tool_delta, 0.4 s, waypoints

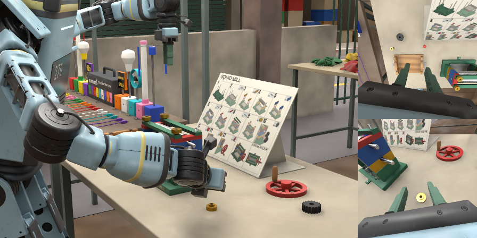R 73 478 1278, 28 52 81, 94 1 -33, 50. L -43 225 1882, 0 100 0, 28 0 -96, 38. Base. Camera 544, 0 23 97, 100 2 0

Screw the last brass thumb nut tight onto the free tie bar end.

R458501527500498501500 L500500500
